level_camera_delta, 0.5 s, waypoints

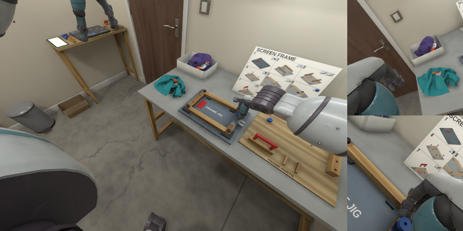R 377 536 432, 2 100 -1, 42 0 91, 26, tips 22 35 153, 34 81 154, 9 82 155. L -270 154 527, 0 100 0, -46 0 -89, 119, tips 21 13 152, 30 -130 154, 6 -130 154. Base. Camera 601, 0 78 62, 100 0 0

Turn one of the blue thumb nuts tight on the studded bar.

R500499501500419502501t499499500i500500500m500500500 L499501501500500500500 B500500500
